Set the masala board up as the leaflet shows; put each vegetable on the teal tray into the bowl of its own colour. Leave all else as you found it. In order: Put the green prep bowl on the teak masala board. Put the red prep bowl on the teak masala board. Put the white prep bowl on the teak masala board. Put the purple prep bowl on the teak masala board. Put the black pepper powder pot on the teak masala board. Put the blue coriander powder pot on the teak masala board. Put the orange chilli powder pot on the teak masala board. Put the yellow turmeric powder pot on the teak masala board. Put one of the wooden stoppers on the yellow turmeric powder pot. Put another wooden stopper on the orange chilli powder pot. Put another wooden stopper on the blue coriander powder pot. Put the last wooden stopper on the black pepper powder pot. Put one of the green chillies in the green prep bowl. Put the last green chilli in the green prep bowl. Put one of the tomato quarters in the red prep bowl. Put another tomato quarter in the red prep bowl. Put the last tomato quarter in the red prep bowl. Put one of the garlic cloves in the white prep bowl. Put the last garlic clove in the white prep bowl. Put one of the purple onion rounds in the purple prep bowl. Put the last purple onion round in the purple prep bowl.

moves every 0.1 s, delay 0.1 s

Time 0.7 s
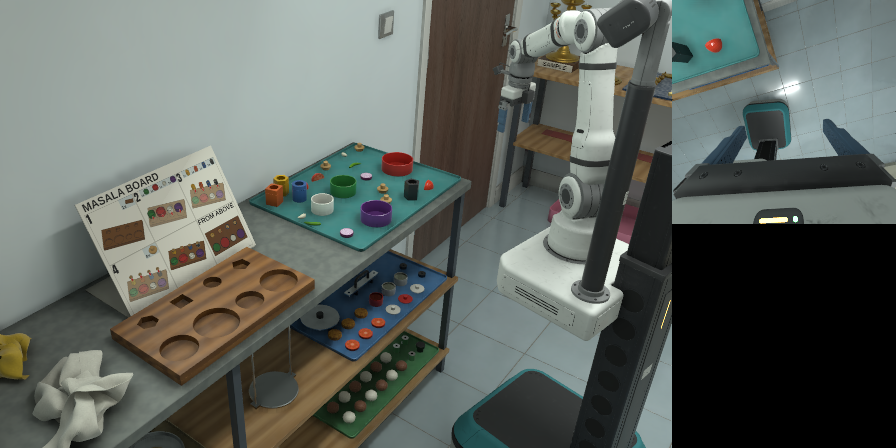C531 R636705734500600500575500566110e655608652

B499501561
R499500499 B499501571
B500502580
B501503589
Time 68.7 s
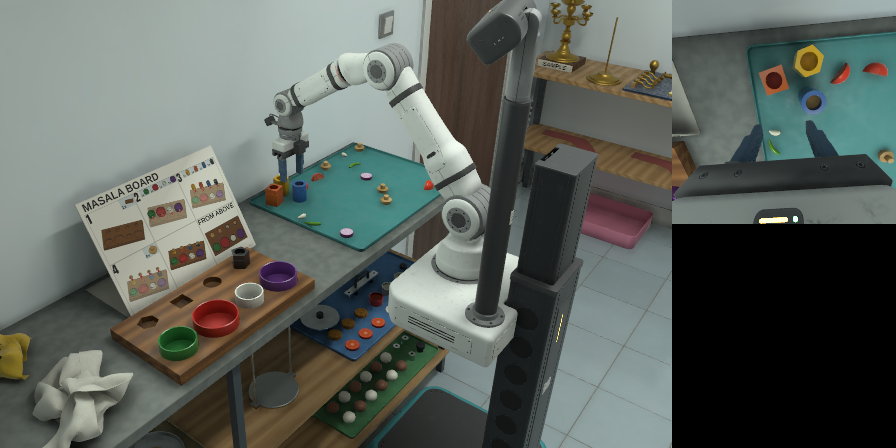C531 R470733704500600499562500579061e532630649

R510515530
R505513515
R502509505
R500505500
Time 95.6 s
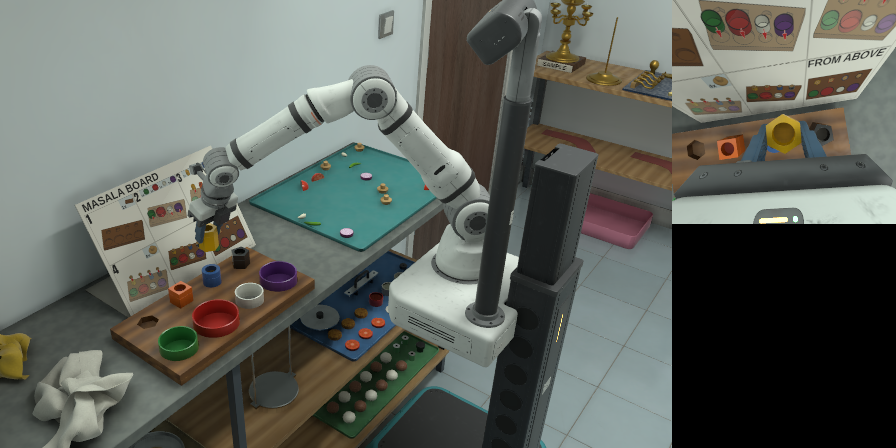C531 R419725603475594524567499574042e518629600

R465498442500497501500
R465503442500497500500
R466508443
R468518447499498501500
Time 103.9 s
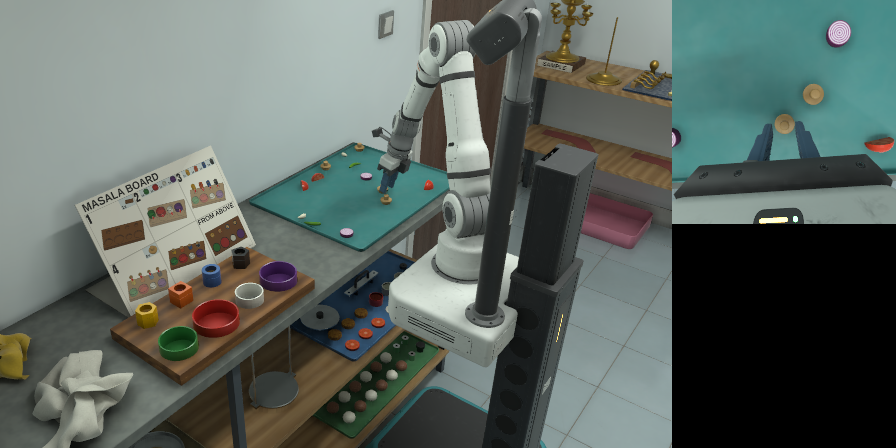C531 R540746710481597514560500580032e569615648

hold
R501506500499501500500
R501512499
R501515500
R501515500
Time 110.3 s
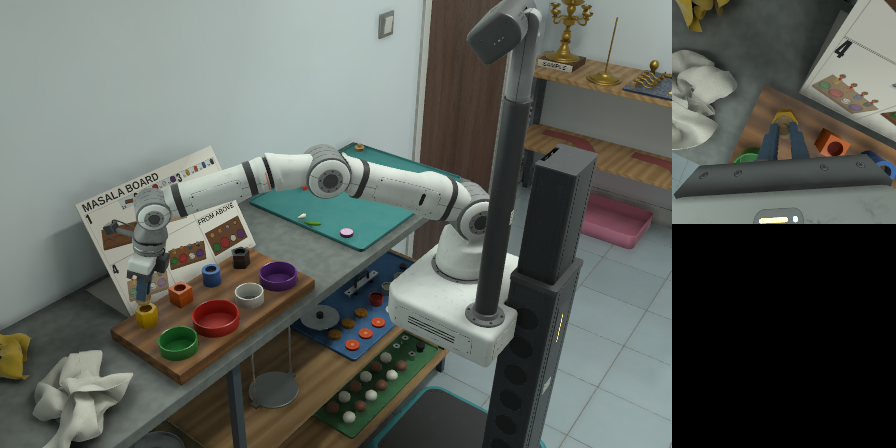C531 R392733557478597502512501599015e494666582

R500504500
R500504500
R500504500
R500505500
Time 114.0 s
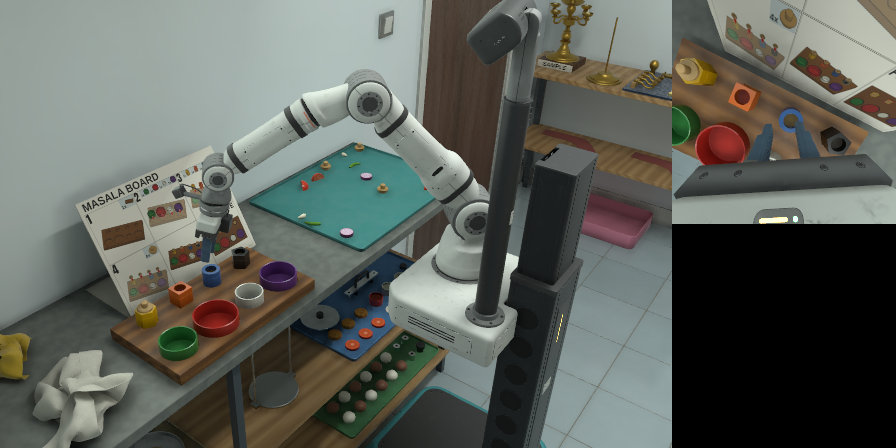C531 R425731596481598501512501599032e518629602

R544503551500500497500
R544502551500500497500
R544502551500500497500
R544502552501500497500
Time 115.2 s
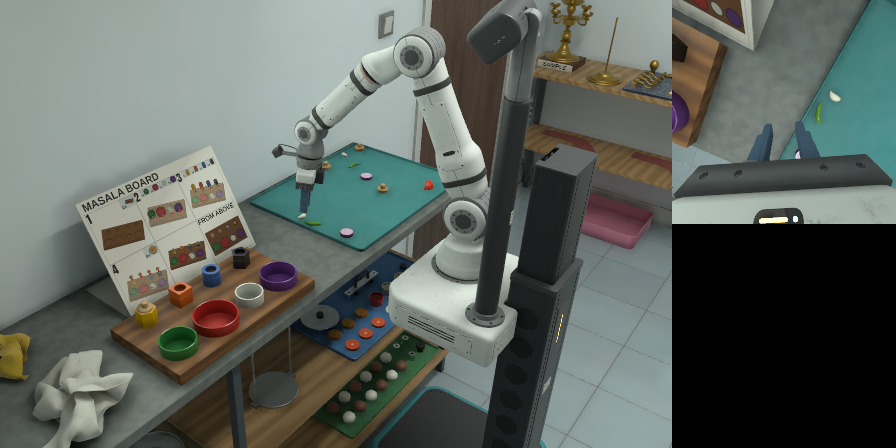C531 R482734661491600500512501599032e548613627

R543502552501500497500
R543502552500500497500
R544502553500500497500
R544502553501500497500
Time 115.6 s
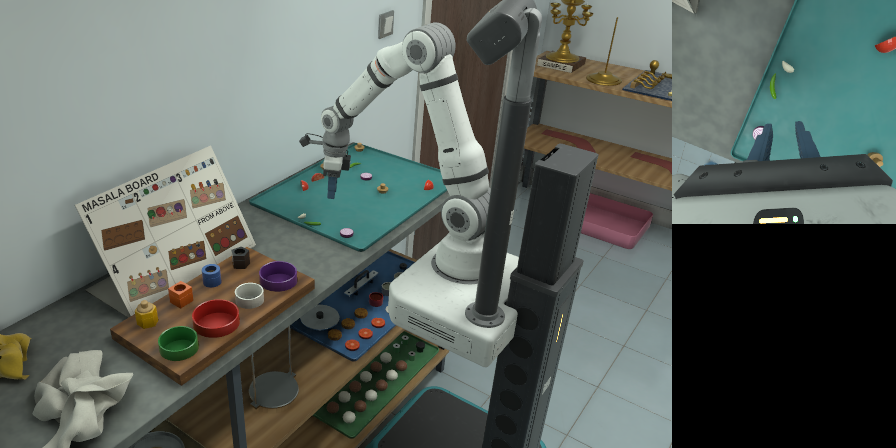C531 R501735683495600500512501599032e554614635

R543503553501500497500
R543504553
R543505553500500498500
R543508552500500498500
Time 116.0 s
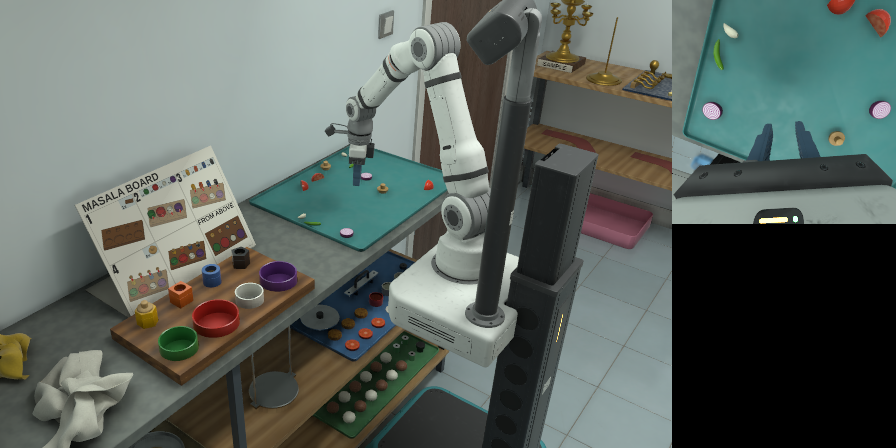C531 R519736704497600500512501599032e559616646

R540511549501500498500
R532515540501500498500
R522518528
R511516515
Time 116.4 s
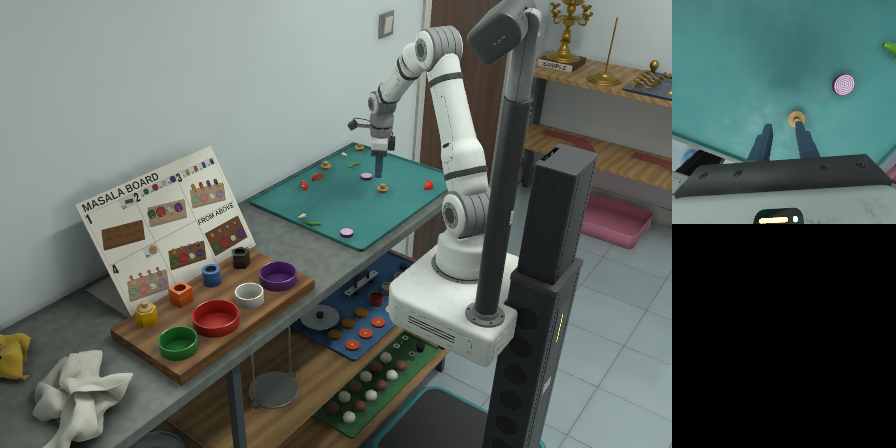C531 R536741724499600499512501599032e563621658

R504511506
R501505501
hold
hold
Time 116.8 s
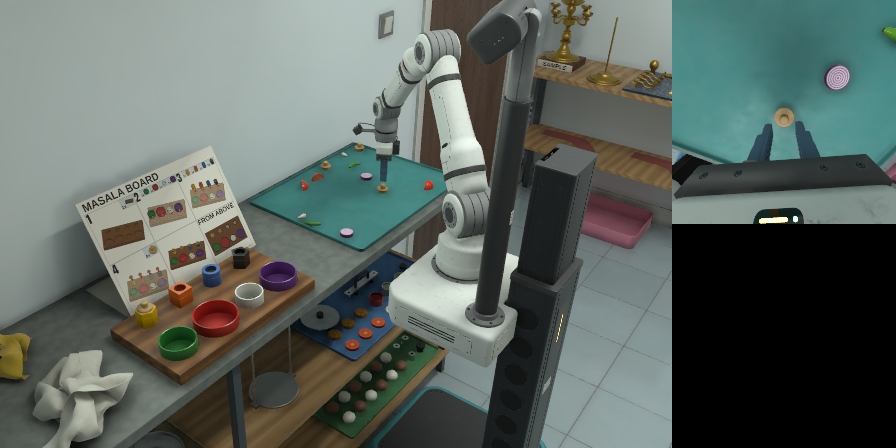C531 R539746727500600500512500599032e563624663

hold
hold
R500506501
R500513501
R500517500
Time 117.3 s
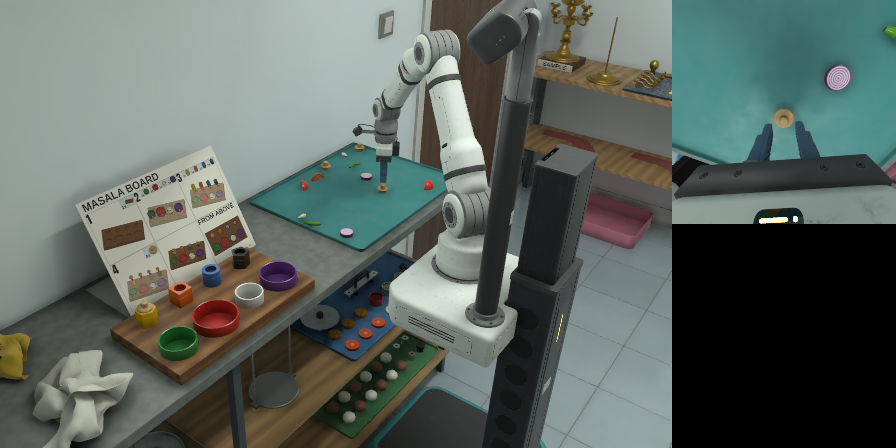C531 R539748728500600500512500599032e563625663

R500516499
R500512500
R500509500
hold
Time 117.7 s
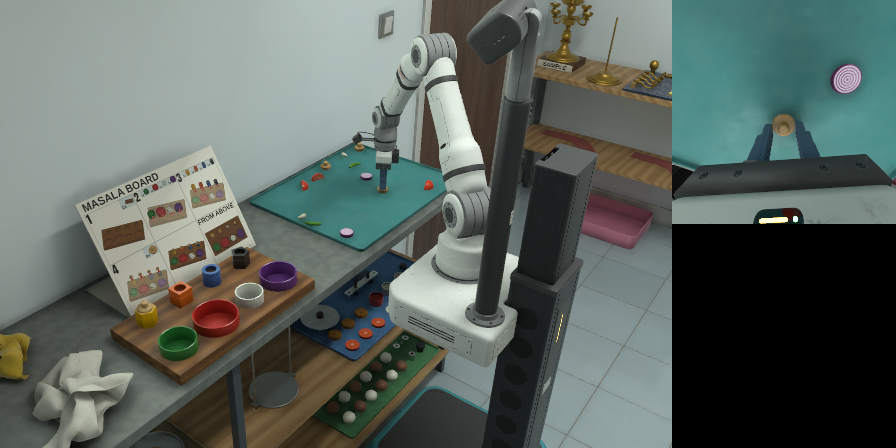C531 R539754728500600500512500599032e561627667

hold
hold
R500500500500501500477
R500500500
R500500500500500500500
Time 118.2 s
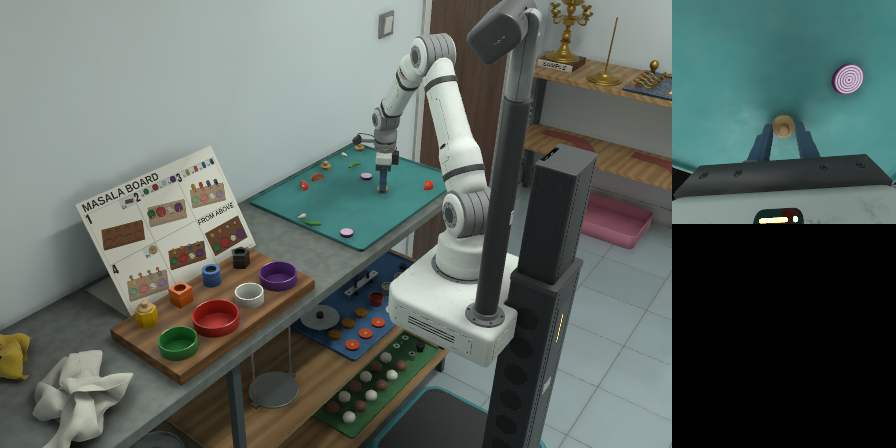C531 R539755728500600500513500599032e561628667

hold
hold
hold
hold
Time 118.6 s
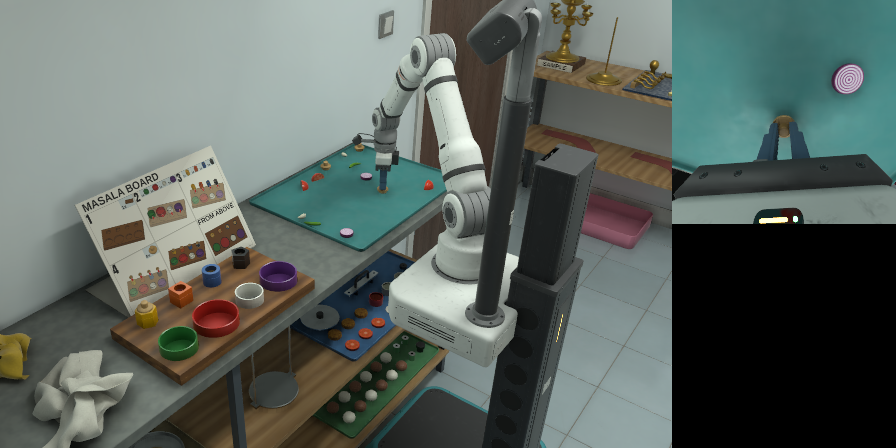C531 R539755728500600500513500599015e561628668

R500500500500500500494
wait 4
R500494500
R499487499
R495482493
R488480485
R475480471
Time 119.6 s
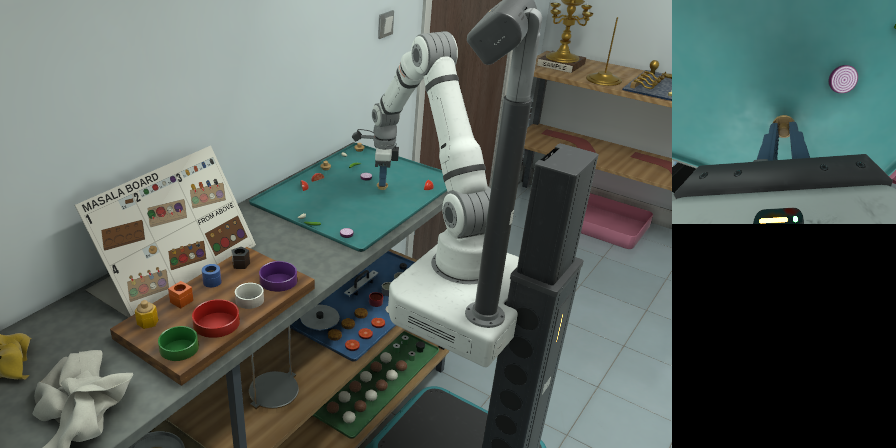C531 R538750727500600500513500599015e561626665

R465482459
R459486452
R456489449
R455491448
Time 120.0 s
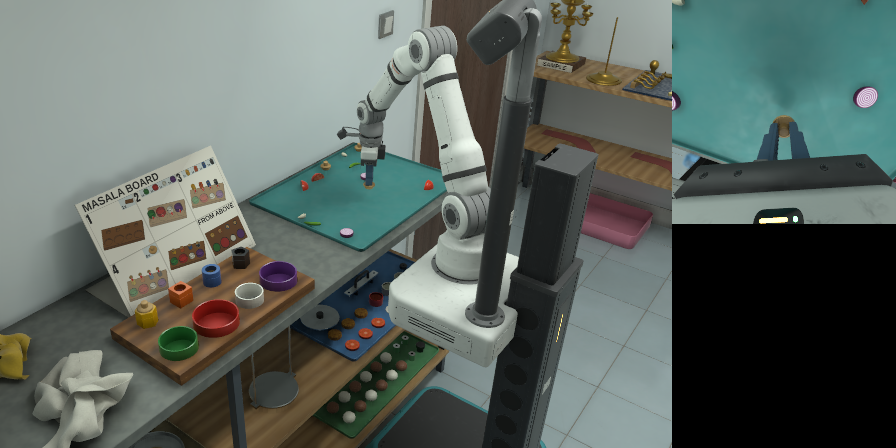C531 R525743711500600501513499599015e558619652

R455492448
R455493448
R455494447
R454493447
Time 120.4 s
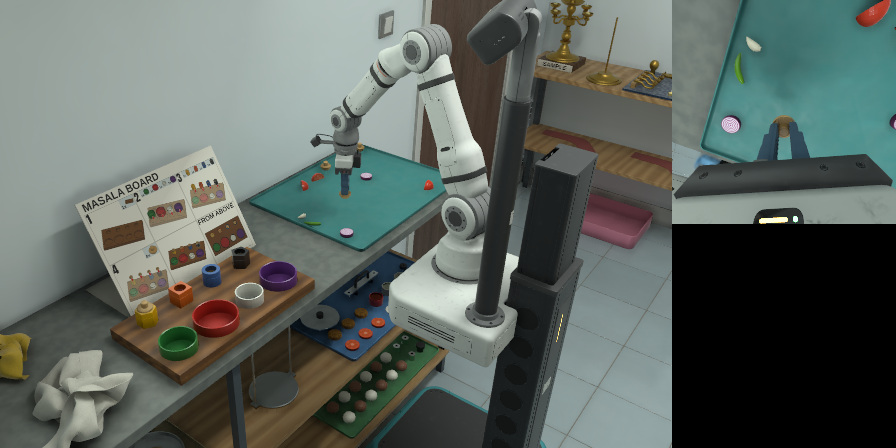C531 R506739689501600501513499599015e552616640

R455493448
R455494448
R454494448
R454494447
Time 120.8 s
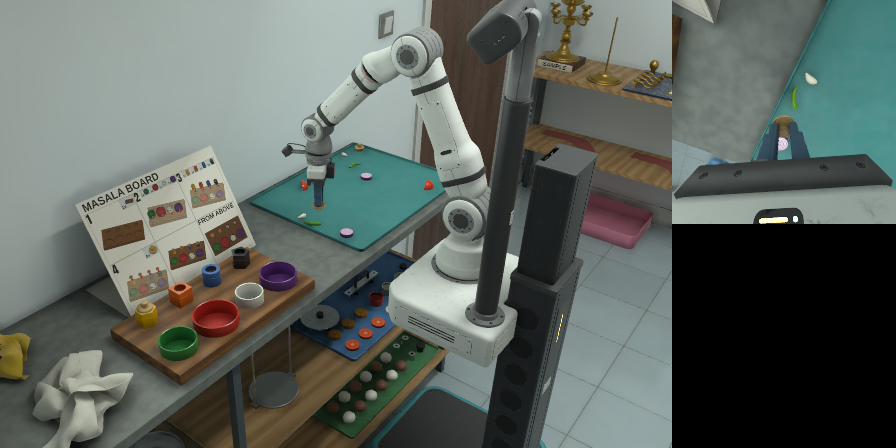C531 R487736667501600501513499599015e546615631

R454493448
R455493448
R455494448
R454494447
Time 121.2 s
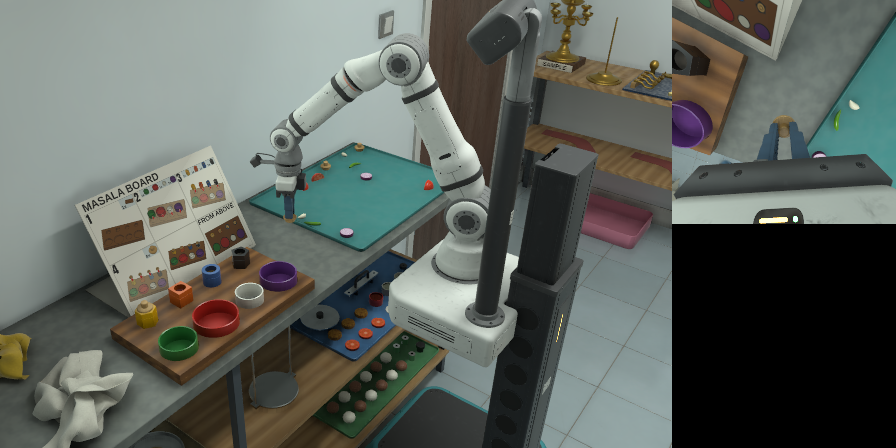C531 R468734645501600501513499599015e537617622

R453494447
R454494448
R455494448
R454493448
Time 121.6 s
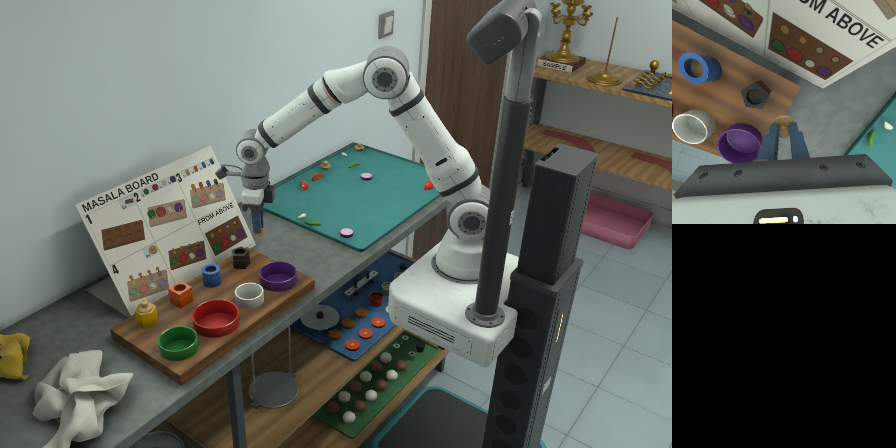C531 R449731623501600500513499599015e527623614

R454494447
R454495447
R455496448
R456499449
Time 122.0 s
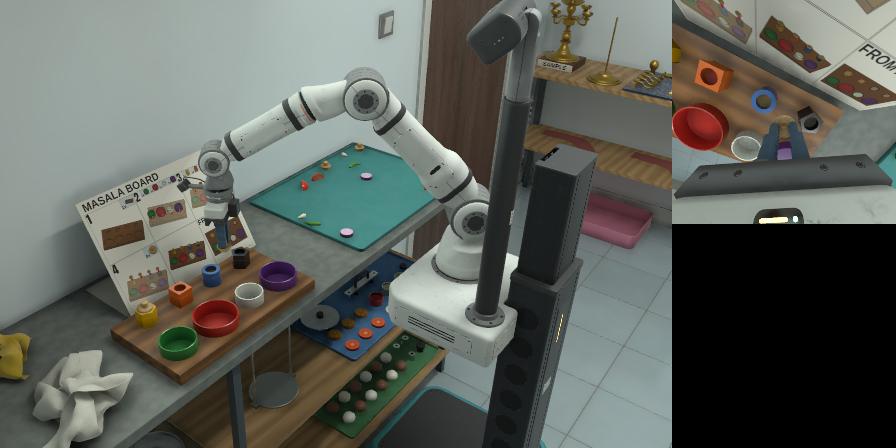C531 R429728601501600500513500599015e514632605

R457502451
R465508460
R474513471
R486513484
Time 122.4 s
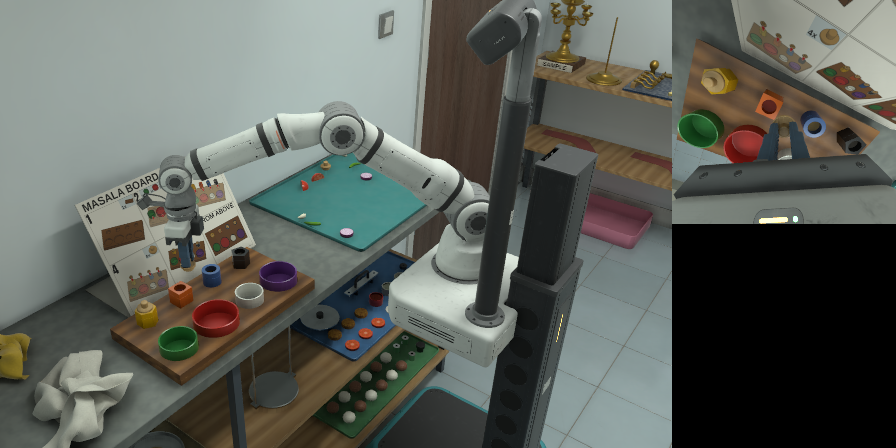C531 R412729581501600500513499599015e501649595

R495510494
R500505499
hold
hold
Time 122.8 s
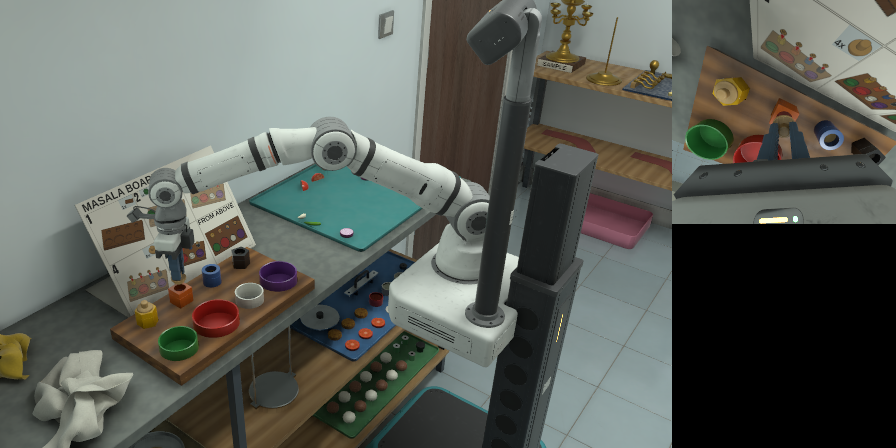C531 R408734577500600500513500599015e498654593

R500500501
hold
R500500500
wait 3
R500501500
R500503500
R500505500
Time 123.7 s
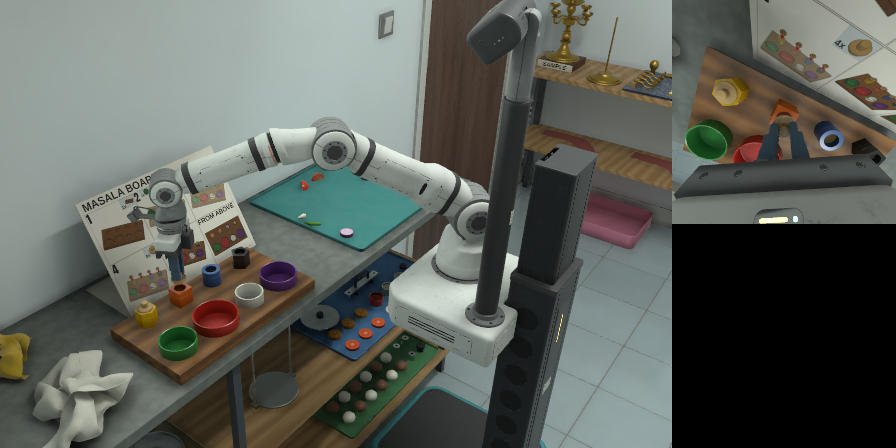C531 R408734577500600500513500599015e498655593

R500505500
R500505500
R500505500
R500505500
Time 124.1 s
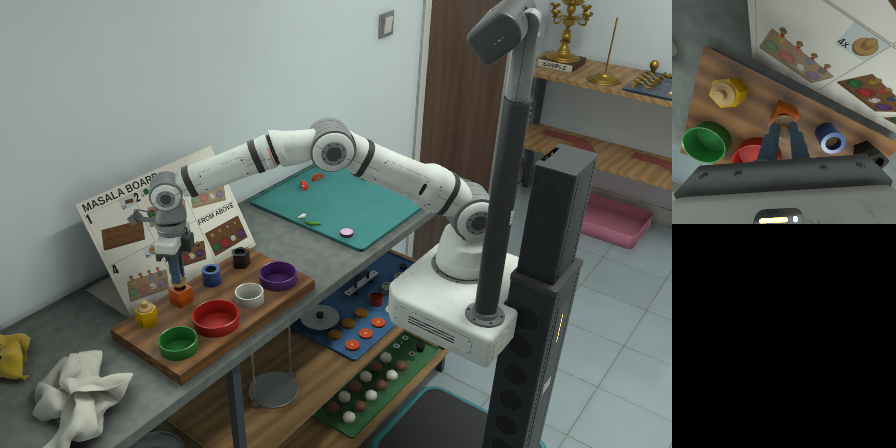C531 R408736577500600500513500599015e497655593

R500505500
R500505500
R500505500
R500506500
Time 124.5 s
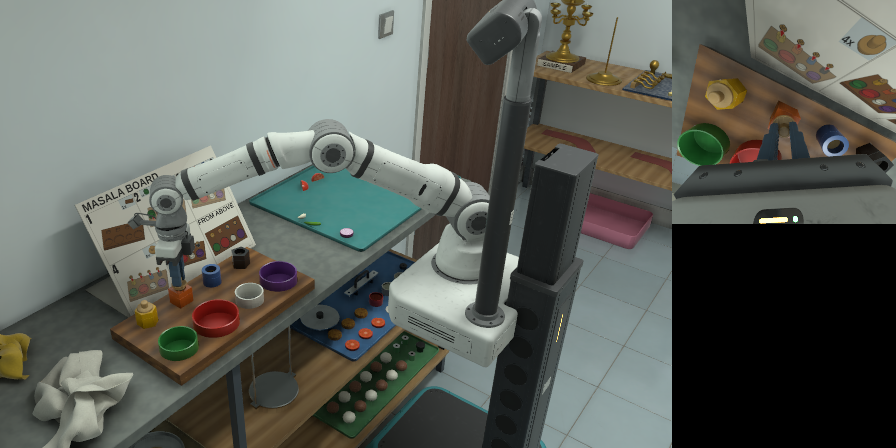C531 R408738577500600500513500599015e497656592

R500506500
R500504500
R500500500
hold
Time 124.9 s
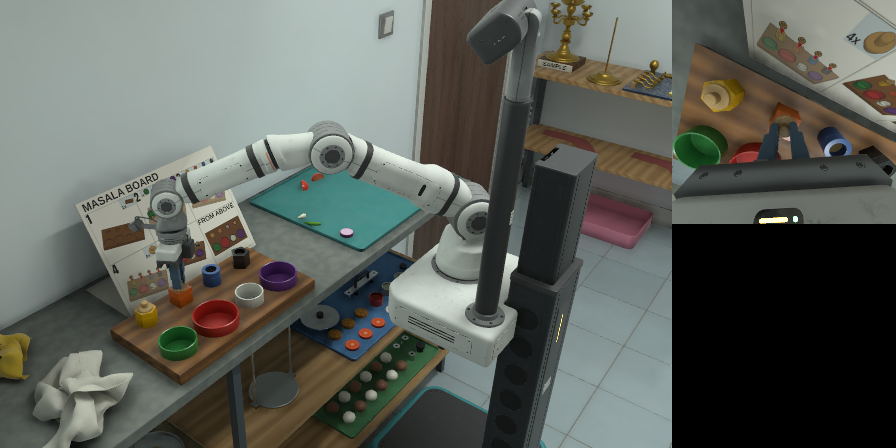C531 R408740577500600500513500599015e496657592

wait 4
R500500500500500500512
hold
hold
hold
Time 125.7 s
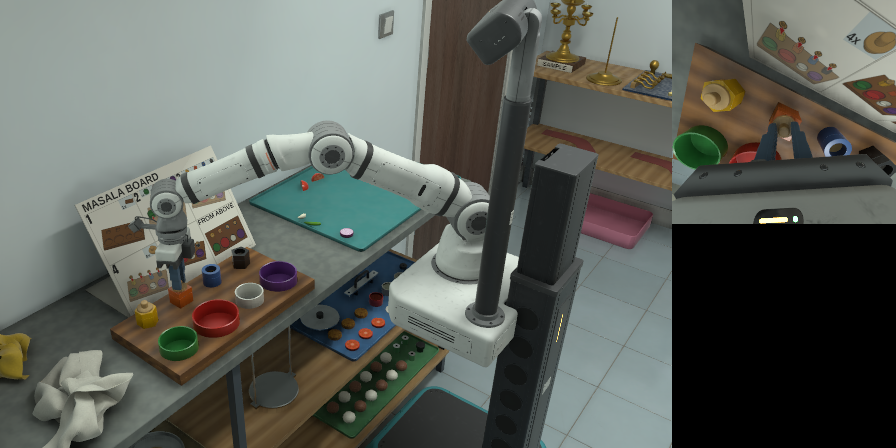C531 R408740577500600500513500599024e496657592

hold
hold
R500492499
R501484501500500500505
R506480509
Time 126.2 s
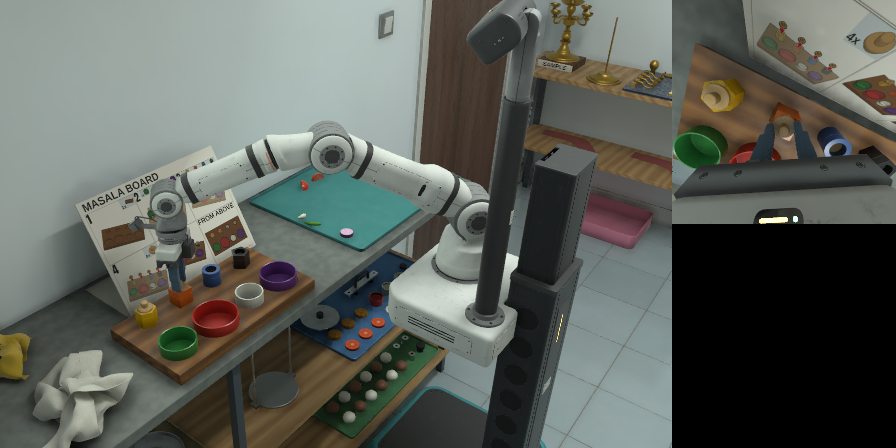C531 R408739577500600500513500599027e497657592

R512482520
R520485535
R527489549
R531494556
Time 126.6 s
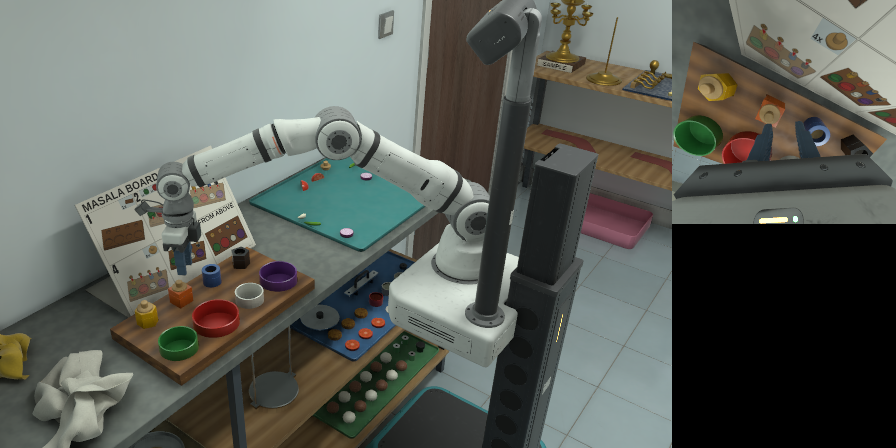C531 R413732585500600500513500599032e502648597

R533498558
R533501558
R533501559
R533502559
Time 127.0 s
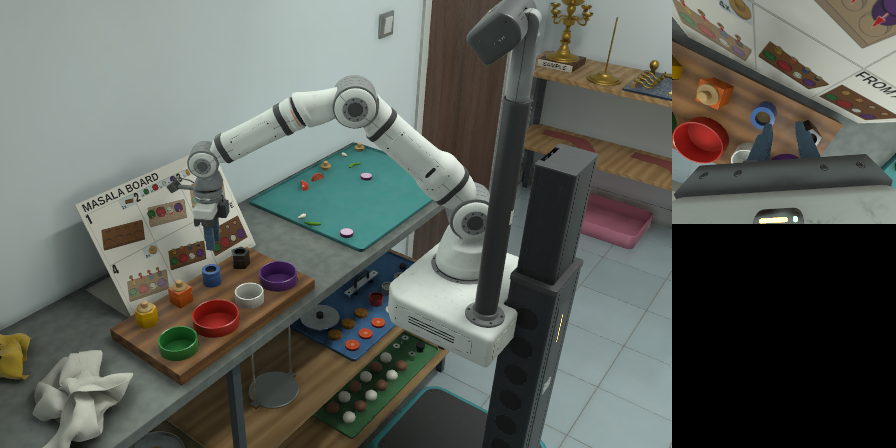C531 R426731609500600500513500599032e512635608

R533502559
R532503559
R531503559
R531503559
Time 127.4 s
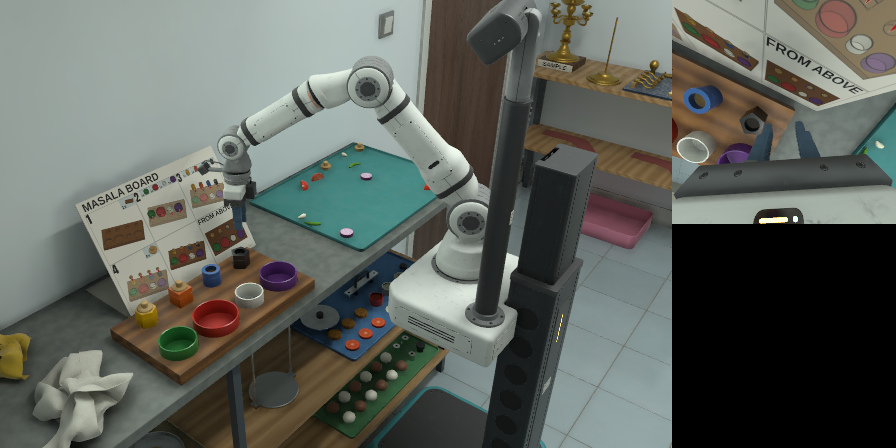C531 R440732634500600499513501599032e521628619

R530502560
R529502561
R528503561
R528503561
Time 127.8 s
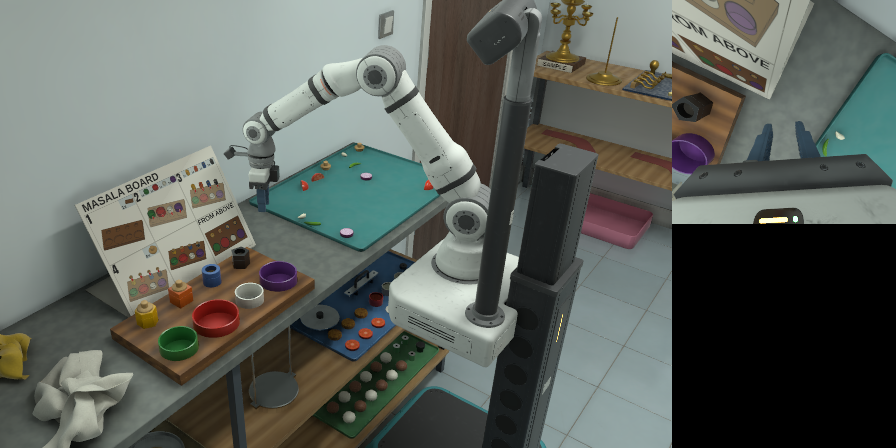C531 R453733660500600499513501599032e527625630

R527503562
R526502562
R524502562
R524502562
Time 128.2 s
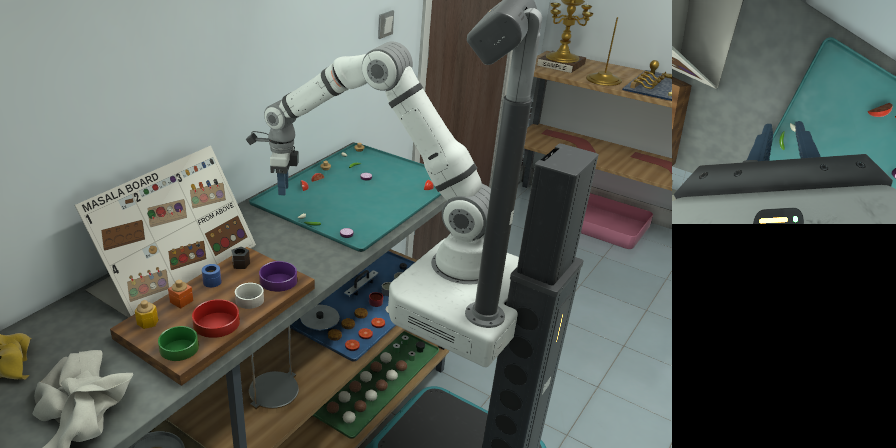C531 R465734686500600499513501599032e531627642

R523503563
R522503564
R522503564
R521503564
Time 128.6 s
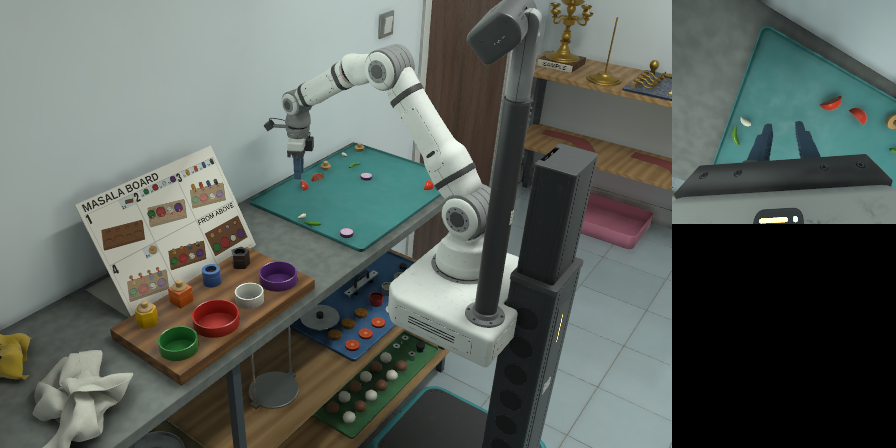C531 R475735713500600499513501599032e534633656

R521503563
R521504563
R521505563
R521508562
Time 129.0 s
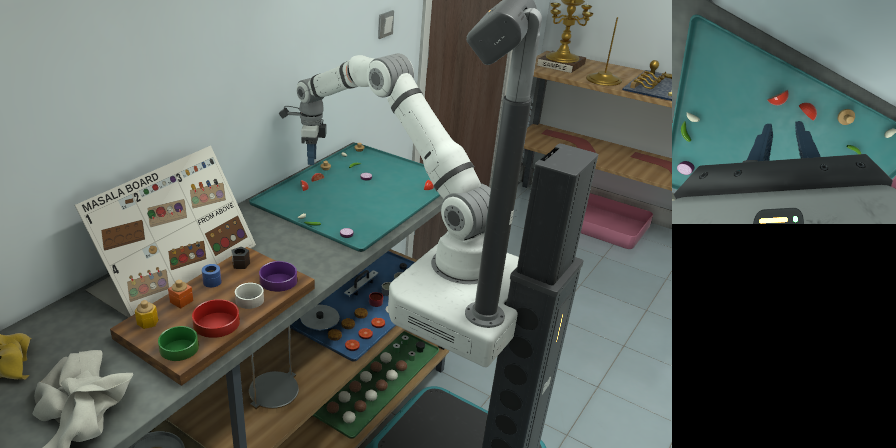C531 R484737740500600499513501599032e536644671

R520512558
R516516547
R511518533
R505515516
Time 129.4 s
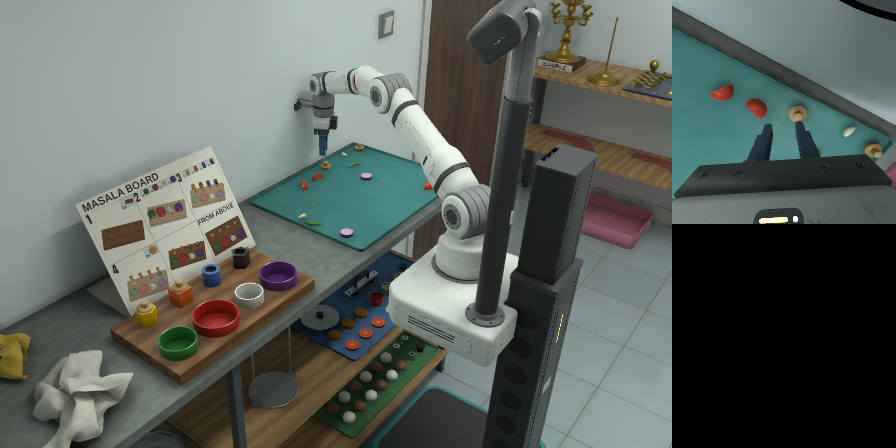C531 R492742764500600499513501599032e538662686

R501510505
R500505500
R500502500
hold
